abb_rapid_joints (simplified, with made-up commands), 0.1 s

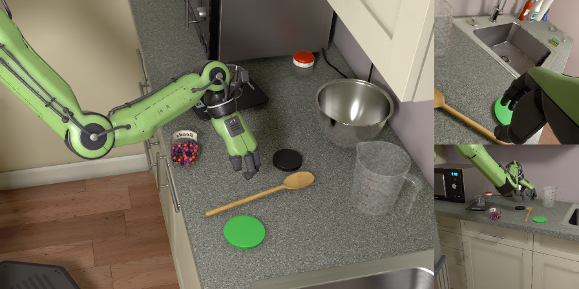R joints 20 35 83 -99 90, 493 -501 131, 12 5 -99, -15 -99 -6, 34, tips 15 22 124, 24 71 125, 6 71 125, -10 40 66. Torso joints 901. Camera -227 -1252 1106, 49 57 -66, 78 -63 3
MoveAbsJ [20.0,35.5,82.7,-99.1,89.7], v10, fine, tool0;
g_MoveTo 34.0;
Set_thumb [15.0,22.2,124.0];
Set_index [23.5,71.1,125.3];
Set_middle [5.9,71.4,124.9];
Set_ring [-10.2,40.2,66.2];
Set_torso [901.3];

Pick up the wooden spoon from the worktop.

MoveAbsJ [20.0,35.6,82.8,-99.2,89.7], v20, fine, tool0;
g_MoveTo 34.5;
Set_thumb [15.2,21.9,124.0];
Set_index [23.5,71.2,125.4];
Set_middle [5.9,71.6,124.9];
Set_ring [-10.2,40.1,65.5];
Set_torso [894.2];
